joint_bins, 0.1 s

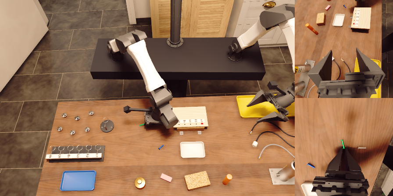R joints 33 47 77 62 98 -57, 430 -131 17, -1 -16 -99, -100 0 1, 8. L joints -26 25 102 58 44 79, 435 310 141, 26 -67 -70, -95 -31 -6, 74. Camera 937 -18 1008, -54 -10 -83, -6 100 -7

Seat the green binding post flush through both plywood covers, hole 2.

128 129 128 128 128 128 0 128 128 128 128 128 128 252
